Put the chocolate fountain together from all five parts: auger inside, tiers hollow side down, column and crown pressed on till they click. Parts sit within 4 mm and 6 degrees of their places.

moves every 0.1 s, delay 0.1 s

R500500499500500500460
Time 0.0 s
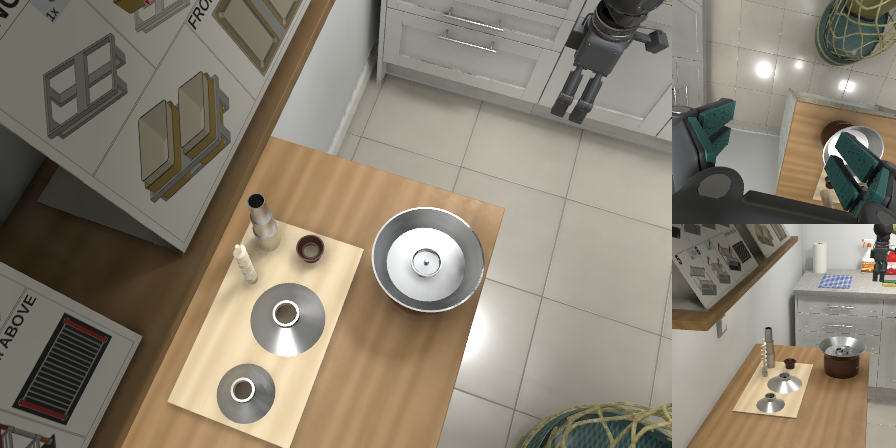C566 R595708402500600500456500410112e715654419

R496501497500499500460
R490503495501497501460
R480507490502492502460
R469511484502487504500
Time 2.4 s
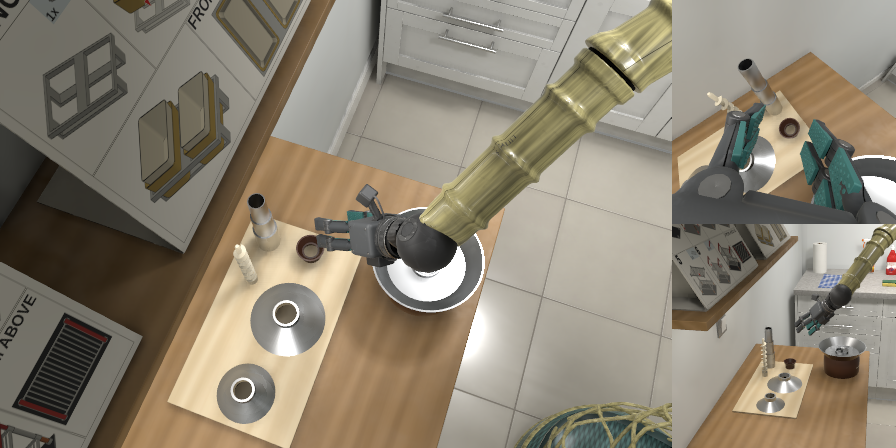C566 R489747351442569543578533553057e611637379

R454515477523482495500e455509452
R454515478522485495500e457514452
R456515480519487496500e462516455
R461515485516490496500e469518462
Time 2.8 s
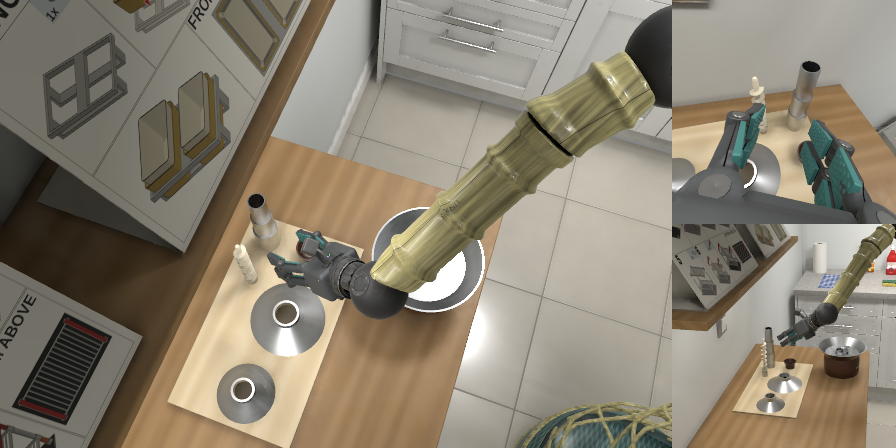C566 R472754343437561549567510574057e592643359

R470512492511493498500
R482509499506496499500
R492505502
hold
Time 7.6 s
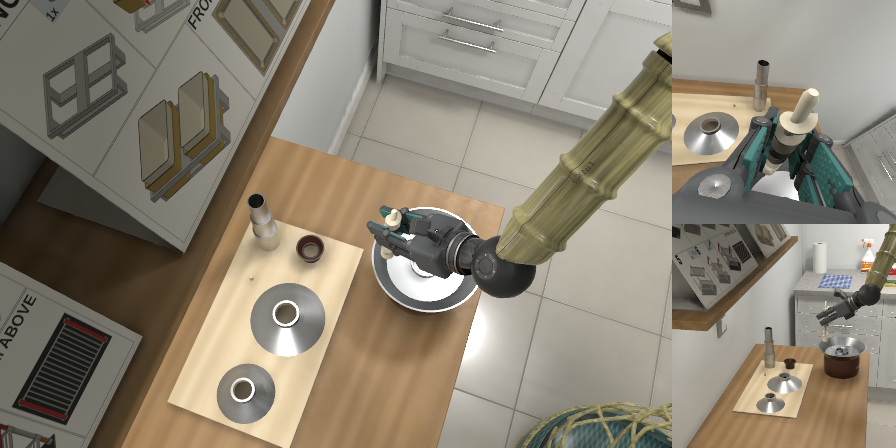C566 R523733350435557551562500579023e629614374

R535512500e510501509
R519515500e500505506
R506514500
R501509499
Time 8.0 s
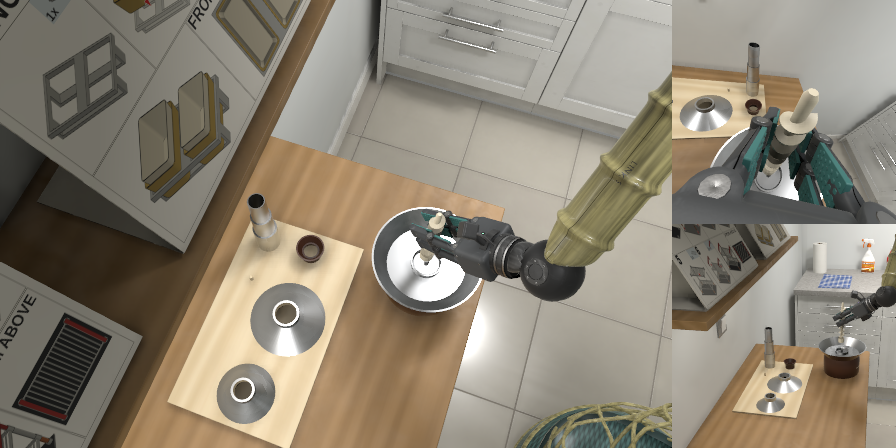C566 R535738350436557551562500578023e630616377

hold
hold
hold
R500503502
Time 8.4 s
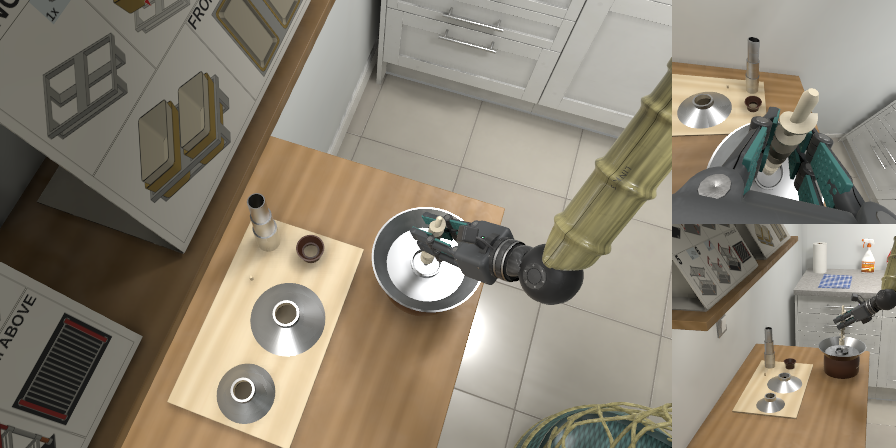C566 R535739350436557551562500578023e630616377

R501506503
R502509502
R502510501
R501510500
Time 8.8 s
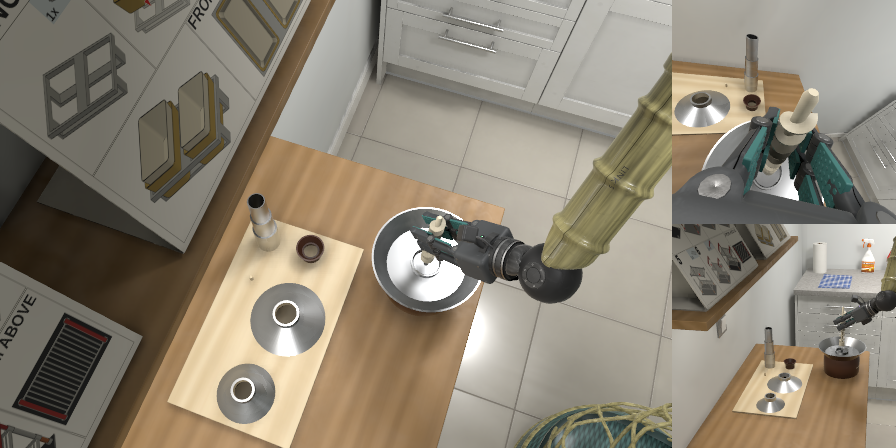C566 R536743351436557551562500578023e628619378

R500508500
hold
hold
hold
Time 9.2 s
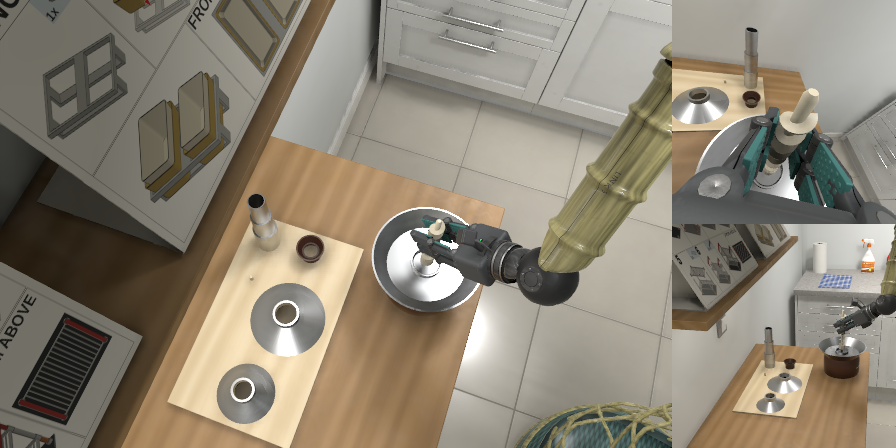C566 R536745351436557551562500578023e627620378

R500500499
hold
hold
R500500499
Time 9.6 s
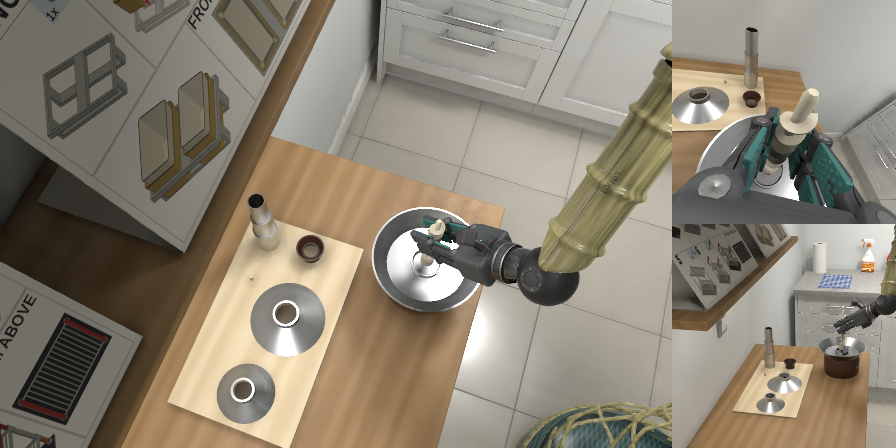C566 R536745351436557551562500578023e627620378

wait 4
R500501500
R500503500
R500505499e497506503
R500506499
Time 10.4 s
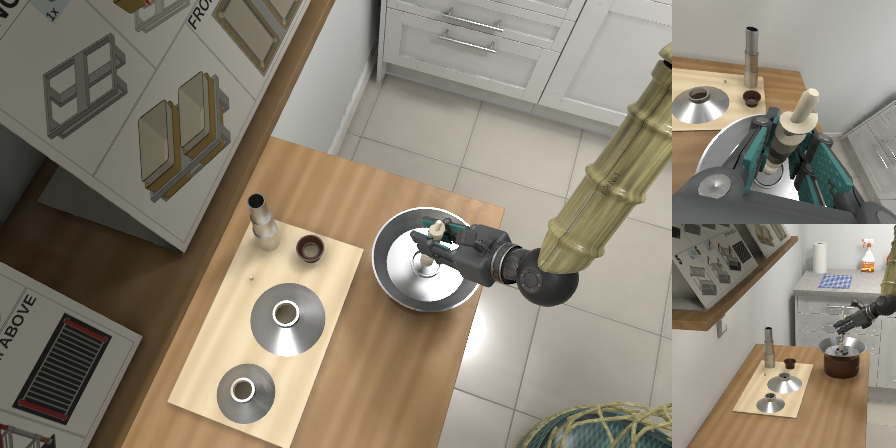C566 R536746351436557551562500578023e626621379

R500505500
R500505500
R500505499
R500505499
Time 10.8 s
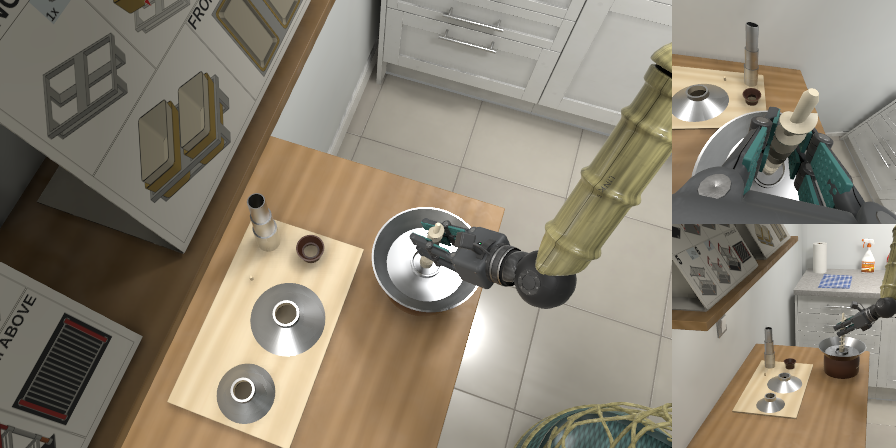C566 R536749351436557551562500578023e624623379

R500505500
hold
R500500500
hold
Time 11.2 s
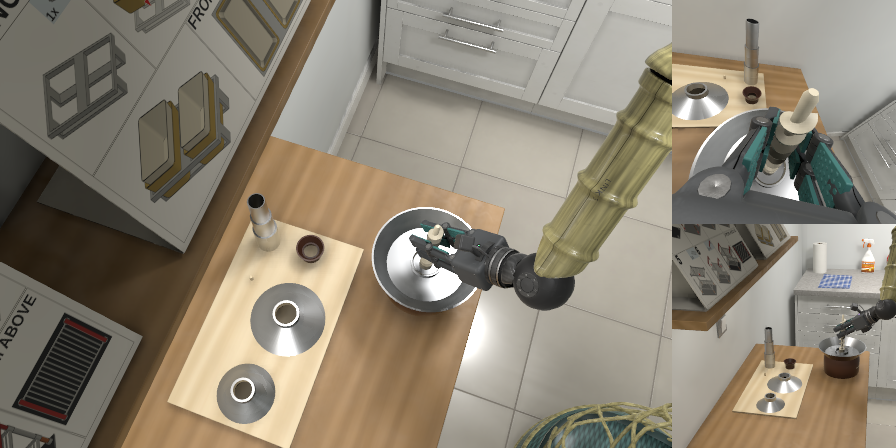C566 R536750351436557551562500578023e624624379

hold
hold
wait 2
R500500499500500500533
hold
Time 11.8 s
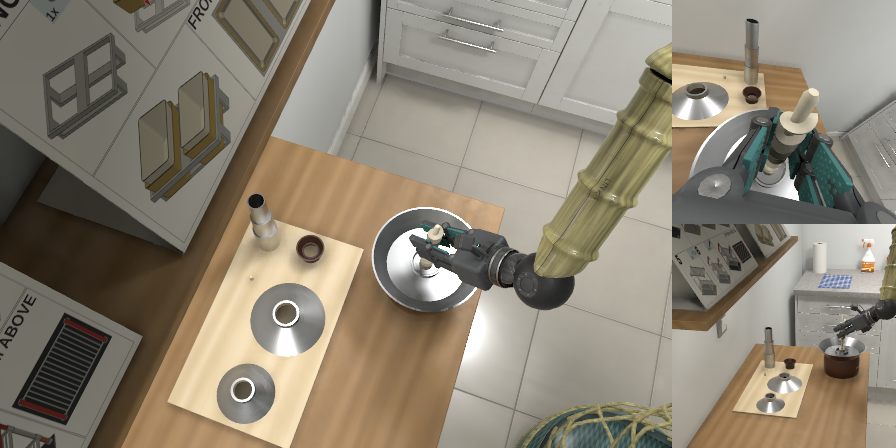C566 R536750351436557551562500578023e624624379

hold
R500499500
hold
hold
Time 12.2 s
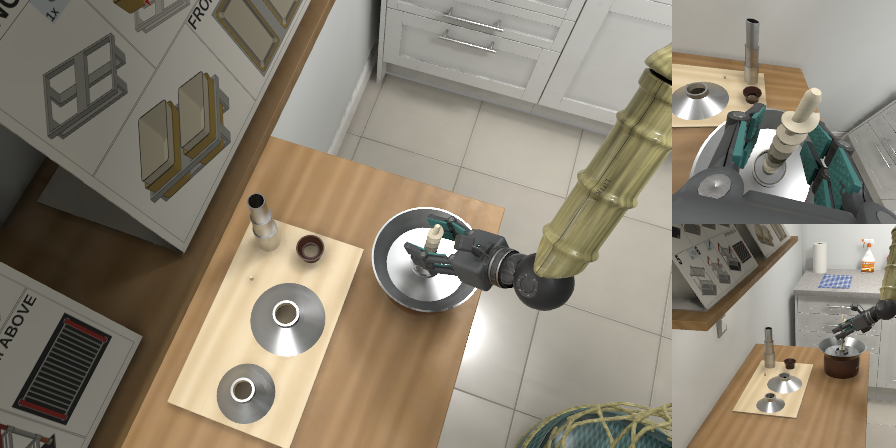C566 R536750351436557551562500578056e624624379

hold
R504496496
R510492492
R518484485
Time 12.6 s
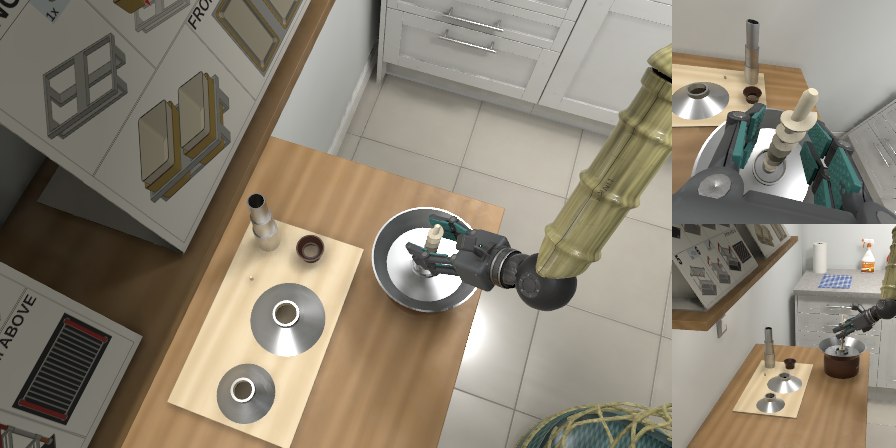C566 R538748349436557551562500578056e625622378

R522477478e513481492
R519474470500499500500
R510475465
R491481465500499500500e491485474
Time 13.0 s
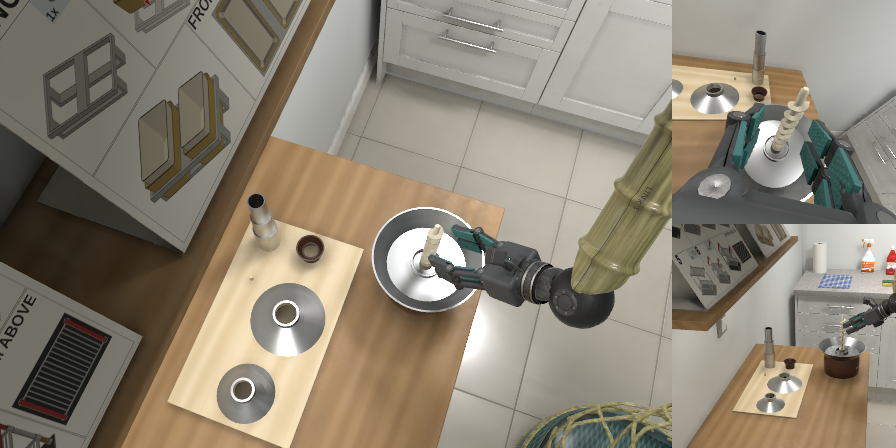C566 R545738337435557550562500579056e628613372

R473488469e482494476
R459495480500499499500e478502481
R451501492500498500514e478509487
R449505503500497500500e480514495
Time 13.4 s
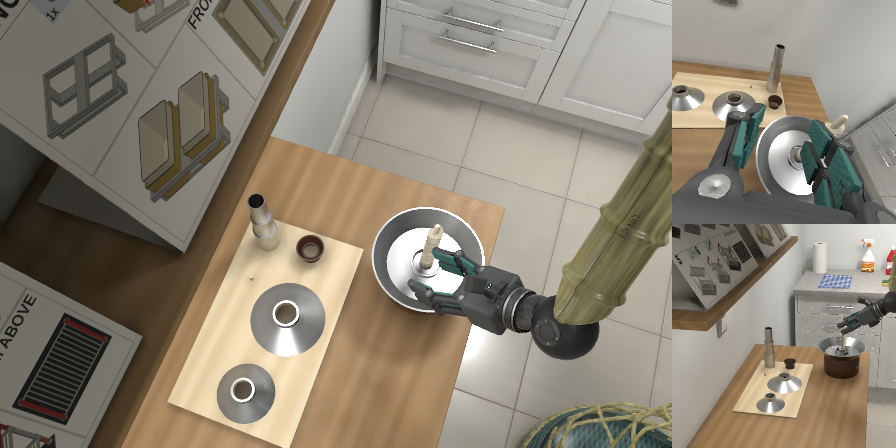C566 R529735328435557550560500580056e619613363

R450508510500497500500e482516500
R452509517e484518504
R453511521500497501500e485520507
R455513525500497501500e487521508
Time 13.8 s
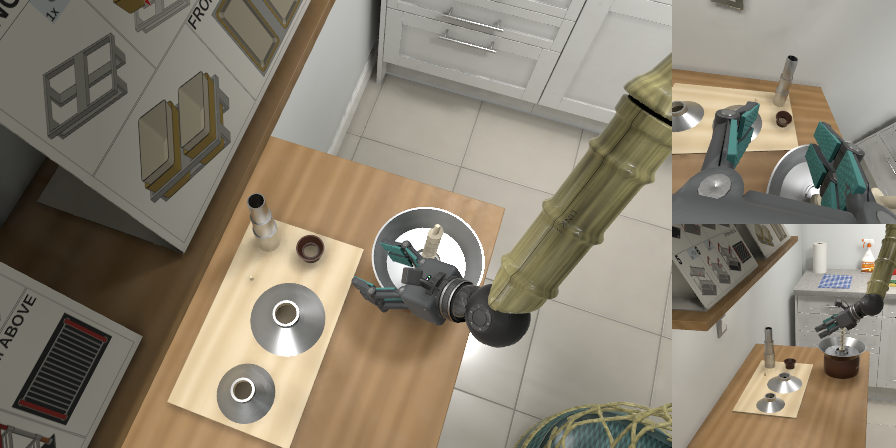C566 R508739335433557547558500582070e612621364

R457514528500497500500e487522509
R458516529e487524509
R459516529500498501500e487524508
R461519530500498501500e486526508
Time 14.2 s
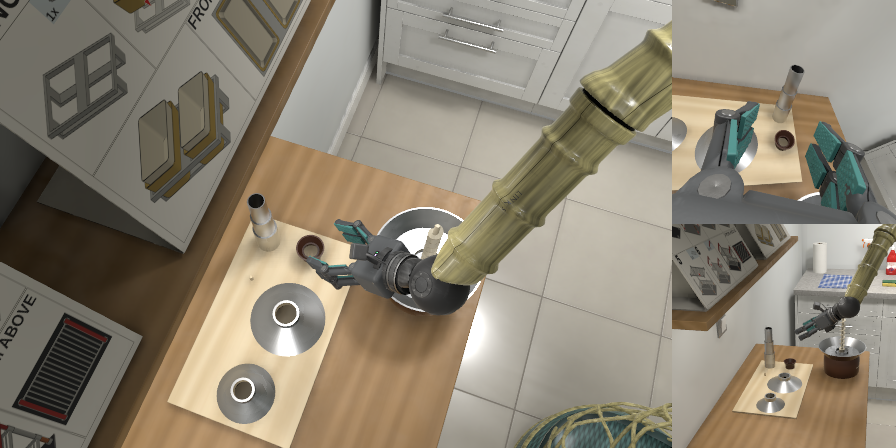C566 R488747349432558545555500583070e606631367

R462520530500498501500e485527507
R464522528500498500500e485528506
R469521524500498500500e486527504
R478516516
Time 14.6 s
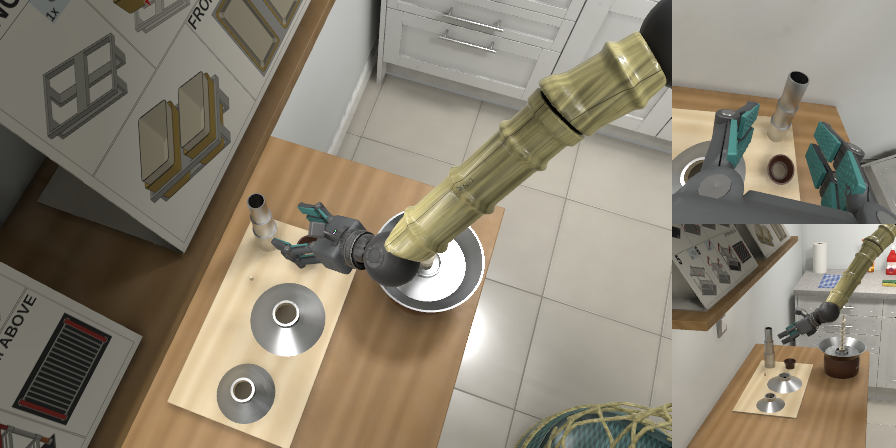C566 R475755359431558544553500584070e599642369

R487510510
R495504504
R499501502
hold
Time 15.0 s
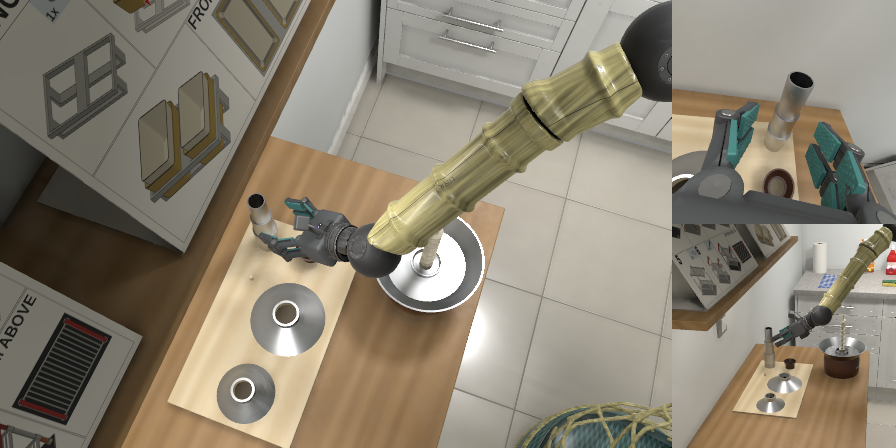C566 R471758362431558543553500585070e597645369

R500500500
R499500500
R496503502
R492507506
R484513510
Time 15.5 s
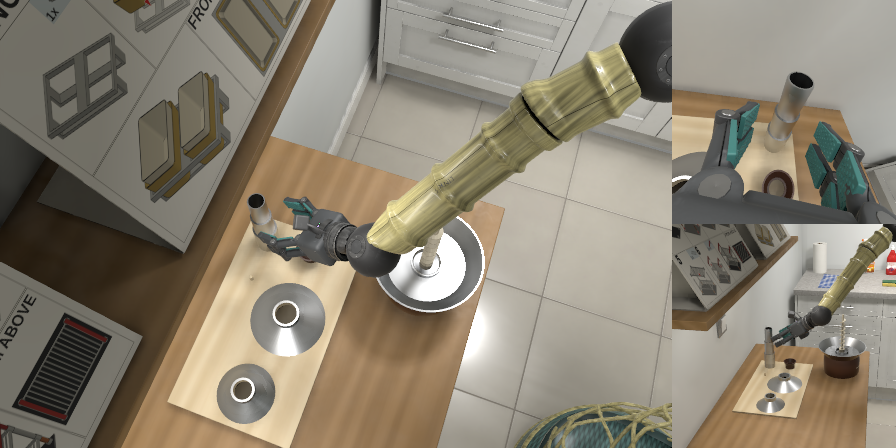C566 R470759362431558543553500585070e596647368

R478519513e488523499
R477520515e488526500
R478519515e488525498
R483513511e491518497
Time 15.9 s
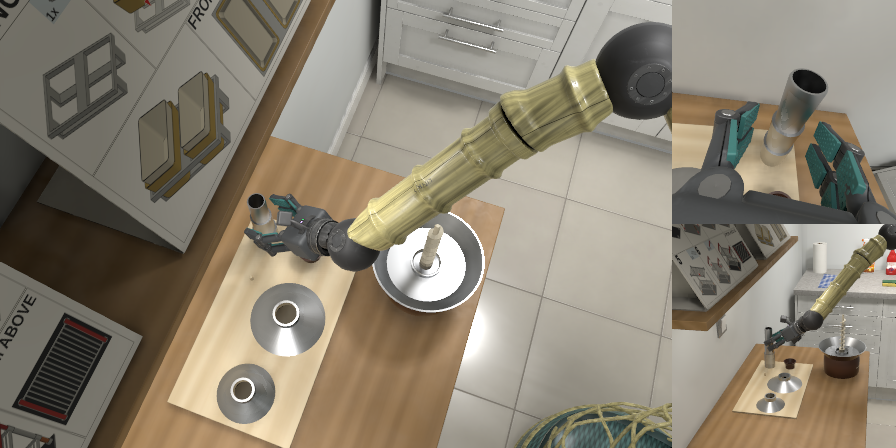C566 R461767369431558543553500585070e590657367

R489508506e494512498
R495504503
hold
hold
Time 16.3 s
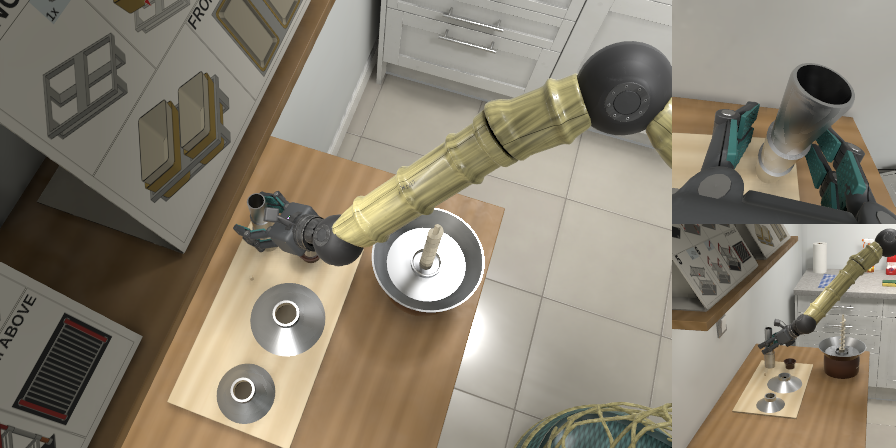C566 R457770371431558543553500585070e588661367

R500499499500500500460
R500499499501500500460
R500500500501500500460
R500500500500500500460
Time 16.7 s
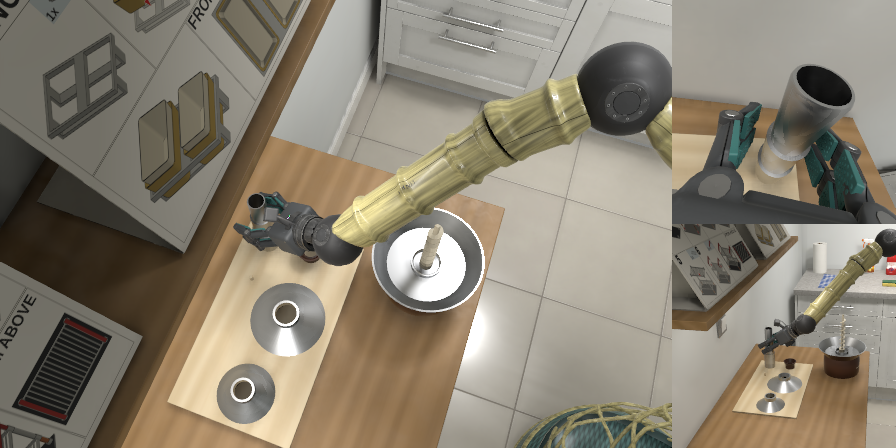C566 R457770371431557544553499585044e588661366

R500500500500500500490
R500500500500500500490
R500500500500500500490
hold
hold
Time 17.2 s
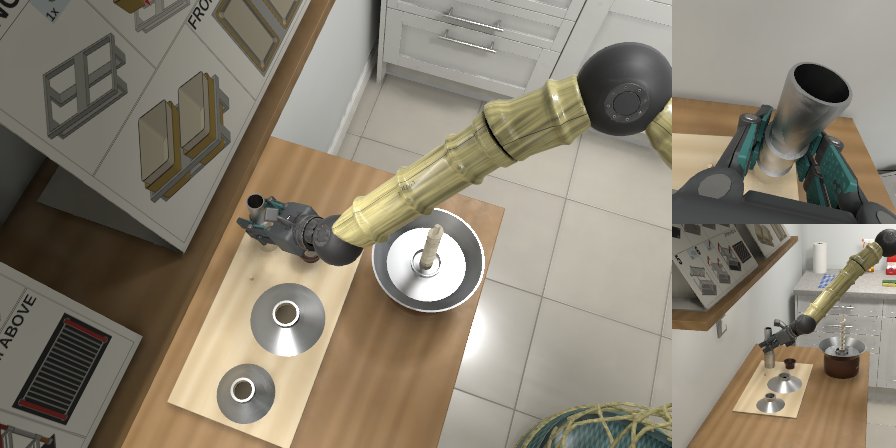C566 R457770371431557544553500585040e588661367

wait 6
R500493501
R500485500
R502471499e508480500
R506460498500501500500e513472501
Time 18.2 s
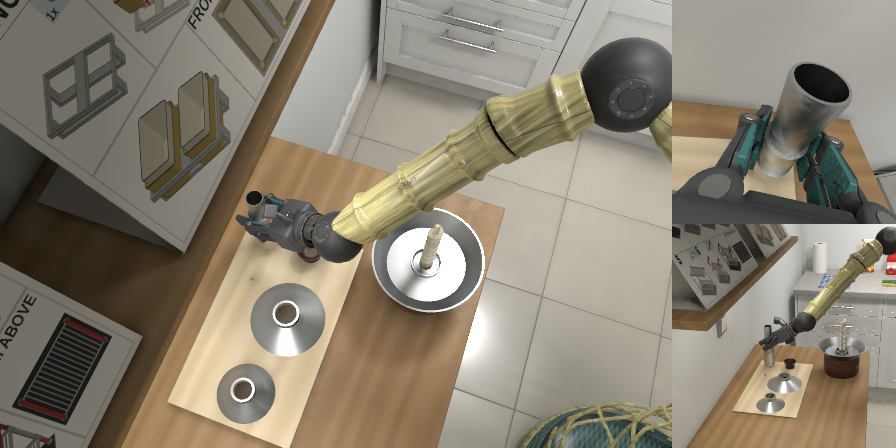C566 R457764371431557544553500585040e590656366

R512453497e516465500
R518452496500502500500e520461500
R523454495500503500500e523461501
R527456494500503500500e525461501
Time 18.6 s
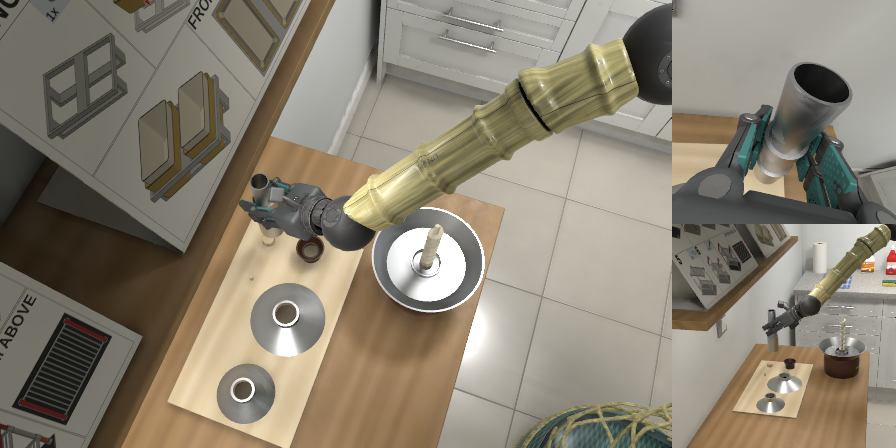C566 R464744370431557545555500583040e599640367

R531458493500503500500e527462500
R533459492500503500500e528463500
R535461492500503500500e529464500
R536463491500503499500e530466499
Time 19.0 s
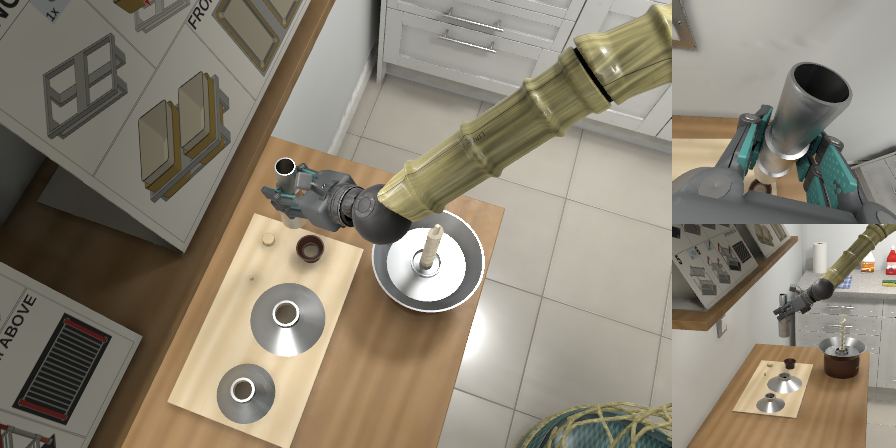C566 R478726366433557548558500581040e611624367

R538466491500504499500e531468499
R539467491500504500500e532470498
R539467491500504500500e533471497
R541468490500504499500e535472497
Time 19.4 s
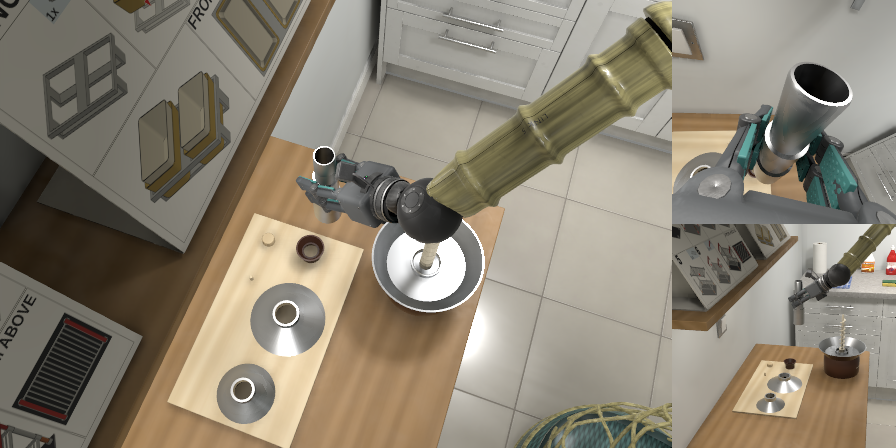C566 R494712362435557551562500578040e625611366

R543470489500503499500e535473497
R543473489500503500500e536475497
R544475489500503500500e537477497
R545477489500503499500e537478497
